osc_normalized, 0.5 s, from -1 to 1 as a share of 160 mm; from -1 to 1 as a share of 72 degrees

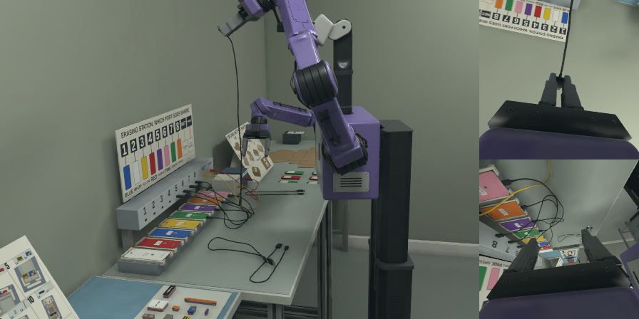R 362 -329 240, 12 56 -82, -98 21 0, 84. L 398 164 722, 82 -18 -55, 21 98 0, 15. Base. Camera 247 1574 691, 9 -97 -24, -100 -8 -5

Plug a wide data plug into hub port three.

[0.000, 0.000, 0.000, 0.000, 0.000, 0.000, -0.78, 0.000, -0.001, 0.002, -0.003, -0.004, 0.000, 1.00, 0.000, 0.000, 0.000]
